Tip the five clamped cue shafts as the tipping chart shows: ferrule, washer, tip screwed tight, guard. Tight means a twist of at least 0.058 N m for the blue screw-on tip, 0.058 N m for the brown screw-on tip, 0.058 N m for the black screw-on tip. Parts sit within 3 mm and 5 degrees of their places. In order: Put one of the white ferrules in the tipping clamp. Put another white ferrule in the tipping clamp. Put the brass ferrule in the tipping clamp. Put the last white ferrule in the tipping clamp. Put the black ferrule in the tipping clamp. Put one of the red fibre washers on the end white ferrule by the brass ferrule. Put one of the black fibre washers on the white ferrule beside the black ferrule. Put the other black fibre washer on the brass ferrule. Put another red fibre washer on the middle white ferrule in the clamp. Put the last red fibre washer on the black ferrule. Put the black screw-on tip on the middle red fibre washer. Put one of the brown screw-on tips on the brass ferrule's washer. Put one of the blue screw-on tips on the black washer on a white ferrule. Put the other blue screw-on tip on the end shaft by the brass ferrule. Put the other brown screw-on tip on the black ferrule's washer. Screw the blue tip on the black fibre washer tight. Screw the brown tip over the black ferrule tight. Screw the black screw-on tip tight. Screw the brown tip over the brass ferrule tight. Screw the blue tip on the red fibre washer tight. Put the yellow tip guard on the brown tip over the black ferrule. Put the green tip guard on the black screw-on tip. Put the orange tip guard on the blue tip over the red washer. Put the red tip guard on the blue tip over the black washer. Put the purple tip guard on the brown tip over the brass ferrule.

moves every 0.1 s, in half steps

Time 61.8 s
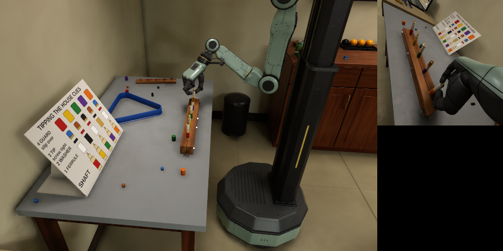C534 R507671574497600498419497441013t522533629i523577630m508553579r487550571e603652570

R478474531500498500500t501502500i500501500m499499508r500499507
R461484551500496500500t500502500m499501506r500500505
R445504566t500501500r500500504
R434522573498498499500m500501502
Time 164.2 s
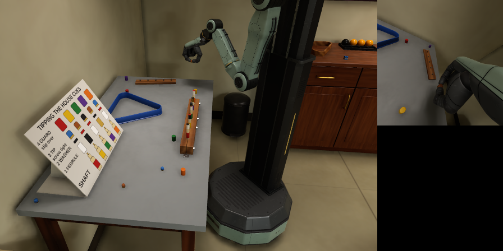C534 R504655640497600502416496555001t522541628i525568630m508554576r486552567e574651571

B500500570
B500500570
B500500569
B500500568
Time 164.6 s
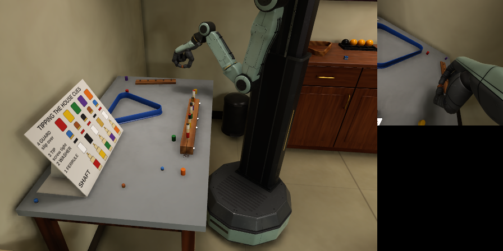C534 R492655621497600502408496538001t522541628i525568630m508554576r486552567e574651566

B500500567
B500500564
B500500562
B500500560
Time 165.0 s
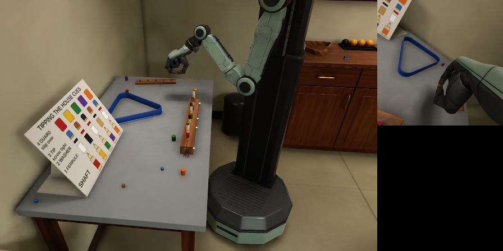C534 R484655595496600501401496516001t522541628i525568630m508554576r486552567e576651561

B500500558
B500500555
B500500551
Rt502505498 B500500548
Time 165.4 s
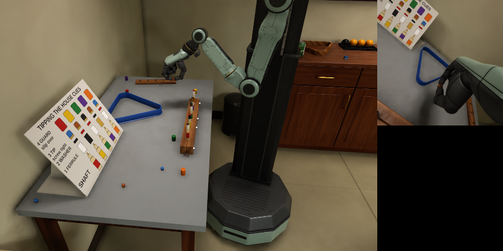C534 R481655575496600501400496499001t522541628i525568630m508554576r486552567e577651557

B500500544
B500500540
B500500536
B500500532
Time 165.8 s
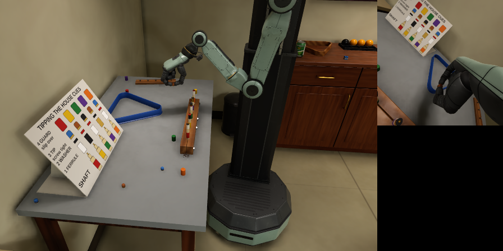C534 R482655562496600500401496488001t523541628i525568630m508554576r486552567e579651554

B500500527
R499500502 B500500523
B500500518
R500500503 B500500513
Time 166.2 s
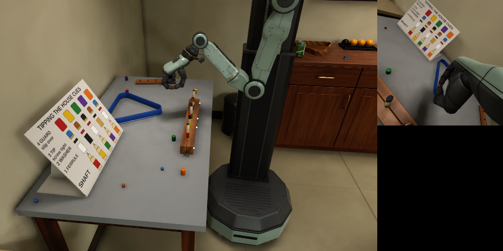C534 R483655552496600500402496479001t523541628i525568630m508554576r486552567e580651553

B500500508
hold
B504500501
B510500500
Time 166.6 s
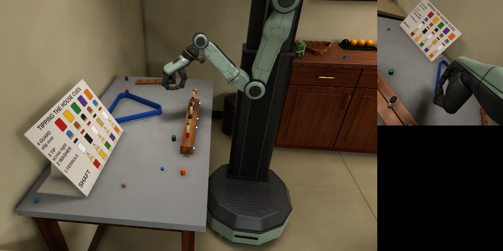C534 R483654550496600499403496478001t523541628i525568630m508554576r486552567e581651552

B518500499
R499500494 B526500499
B534500500
B540500500
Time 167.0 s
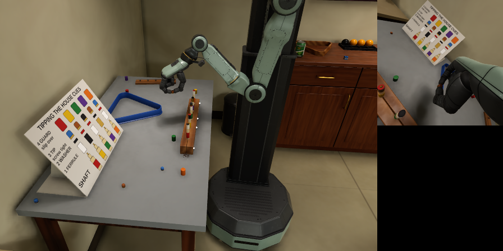C534 R481654539496600499403496478001t523541628i525568630m508554576r486552567e579651541

B545500499
B550500499
B555500500
B559500500
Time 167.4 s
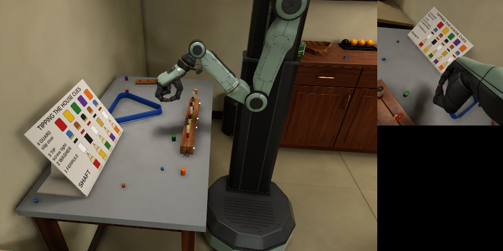C534 R478654518496600499403496478001t523541628i525568630m508554576r486552567e576651520

B561500500
B562500500
B562500500
B561500499
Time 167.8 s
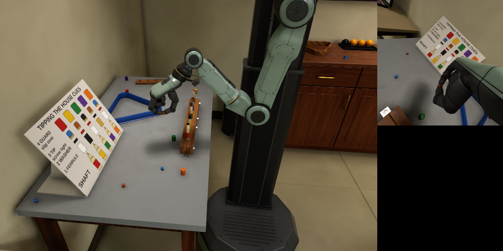C534 R474655491496600500403496478001t523541628i525568630m508554576r486552567e572651493

B559500499
B556500500
B553500500
B548500500
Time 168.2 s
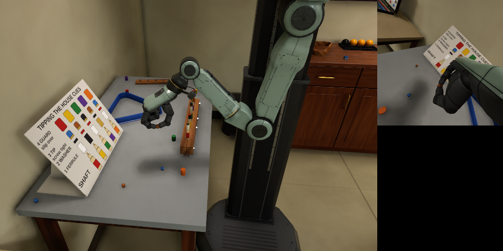C534 R470655466496600500402496478001t523541628i525568630m508554576r486552567e568651468

B543500500
B536500500
B529500500
B522500500
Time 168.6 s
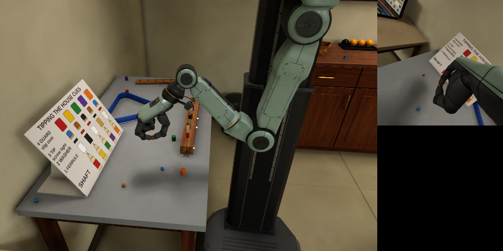C534 R468655449496600500402496478001t523541628i525568630m508554576r486552567e566651452

B515500500
hold
B501500497
B500500492
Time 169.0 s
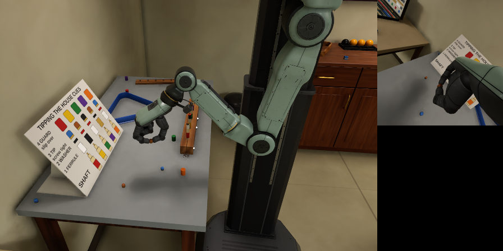C534 R467655446496600500402496478001t523541628i525568630m508554576r486552567e565651448

B500500485
B499500478
B500500471
R500500503 B500500465
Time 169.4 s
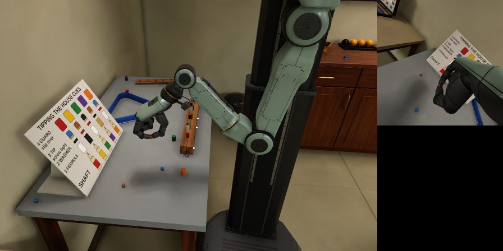C534 R466655454496600500401496485001t523541628i525568630m508554576r486552567e564651449

B500500459
B500500454
B500500449
Rt500504499 B500500445
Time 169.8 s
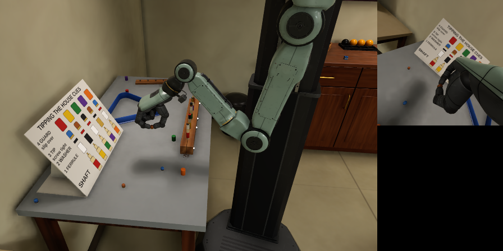C534 R466655470496600500400496499001t523541628i525568630m508554576r486552567e562651452

B500500442
B500500439
B500500435
B500500434
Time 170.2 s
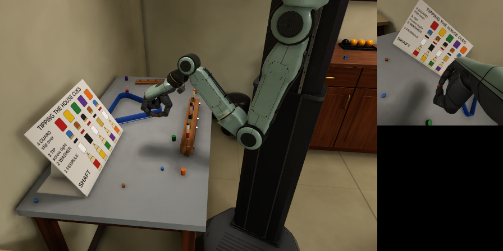C534 R468655489496600501401496515001t523541629i525568630m508554576r486552567e560651456

B500500433
B500500432
R502500501 B500500432
B500500433
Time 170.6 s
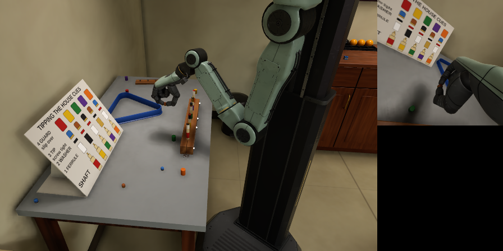C534 R477655516497600502407496537001t523541629i525568630m508554576r486552567e559651462

R500500500 B500500435
B500500438
B500500441
B500500444
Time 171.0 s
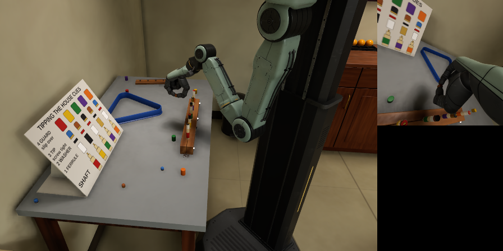C534 R487655533497600502415496553001t523541629i525568630m508554576r486552567e558651467

B500500448
B500500453
B500500458
B500500464
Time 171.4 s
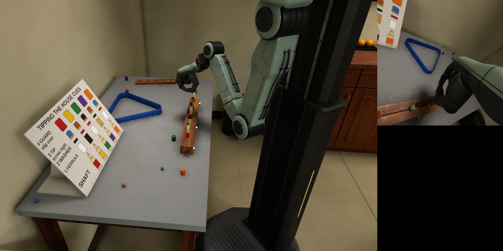C534 R500655549497600503425496566001t523541629i525568630m508554576r486552567e559651470

B500500470
R498500499 B500500477
B500500483
R498500499 B500500490
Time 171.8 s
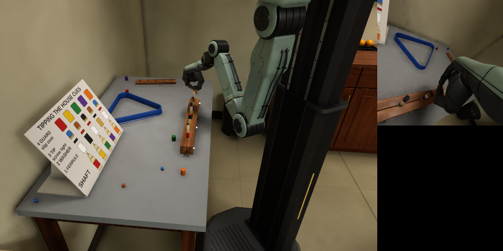C534 R506655555498600503430496572001t523541629i525568630m508554576r486552567e559651472

hold
hold
R500504500 B500500500
R501522498
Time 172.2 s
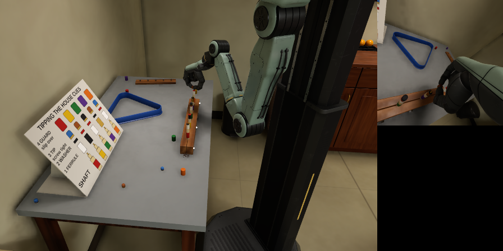C534 R507655555498600503431496572001t523541629i525568630m508554576r486552567e559651472

R504540498500502500500
R503540500
R500530500
R500518500
